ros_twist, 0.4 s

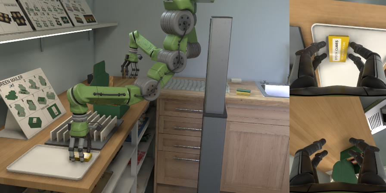R 442 -411 1059, 14 9 -99, -82 57 -7, 59, tips 18 -38 146, 18 37 147, -18 38 147, -18 -37 146. L 424 493 903, 0 0 -100, -5 100 0, 61, tips 18 38 146, 18 -39 147, -18 -39 147, -18 39 147. Base. Camera -40 1594 1477, 18 -95 -27, -98 -19 2

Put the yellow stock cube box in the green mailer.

right_twist: {linear: {x: 0.000, y: 0.000, z: 0.000}, angular: {x: 0.00, y: 0.00, z: 0.00}}
right_gripper: {position: 0.060}
right_thumb: {thumb_x: 0.000, thumb_y: 0.000, thumb_z: 0.000}
right_index: {index_x: 0.000, index_y: 0.000, index_z: 0.000}
right_middle: {middle_x: 0.000, middle_y: 0.000, middle_z: 0.000}
right_ring: {ring_x: 0.000, ring_y: 0.000, ring_z: 0.000}
left_twist: {linear: {x: 0.000, y: 0.001, z: -0.007}, angular: {x: 0.00, y: 0.00, z: 0.00}}
left_gripper: {position: 0.044}
left_thumb: {thumb_x: 0.000, thumb_y: -0.011, thumb_z: 0.000}
left_index: {index_x: 0.000, index_y: 0.010, index_z: 0.000}
left_middle: {middle_x: 0.000, middle_y: 0.010, middle_z: 0.000}
left_ring: {ring_x: 0.000, ring_y: -0.011, ring_z: 0.000}
cmd_vel: {linear: {x: 0.000, y: 0.000}, angular: {z: 0.000}}
